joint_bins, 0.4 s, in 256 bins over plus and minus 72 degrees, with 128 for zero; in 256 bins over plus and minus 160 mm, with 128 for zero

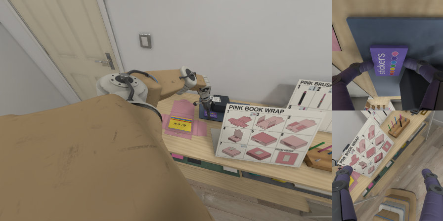R joints 132 40 -74 120 -84 13 -87, 402 -155 491, 59 35 -73, 10 -93 -36, 126, tips 0 -74 146, 0 74 147. L joints 73 37 -119 29 -29 34 -14, 542 472 14, 35 -21 -91, 52 85 0, 50, tips 0 36 135, 0 -31 133. Torso joints 552. Base. Head 69 46. Camera 47 76 623, 25 65 -72, 93 -36 0

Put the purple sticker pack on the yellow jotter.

128 128 128 128 128 128 128 255 128 128 128 128 128 128 131 131 130 135 125 124 127 67 128 125 125 128 132 125 128 128 128 128 128 128
